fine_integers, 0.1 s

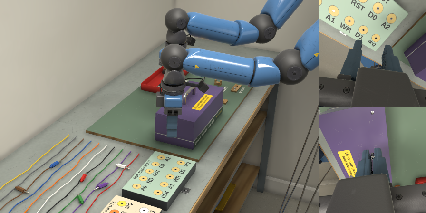R 598 -58 194, 0 -1 -100, 87 -50 0, 7. L 629 167 158, 0 0 -100, -9 -100 0, 36. Base. Camera 788 1435 873, -9 -89 -45, -100 8 2
59769,-5811,19433,27134,15720,-134,749,62901,16725,15798,31376,-1383,-60,3607,0,0,0

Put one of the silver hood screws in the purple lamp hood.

62454,-2654,18181,27135,15722,4,22,62847,16731,15837,31370,-1384,-63,3607,4,-6,-1
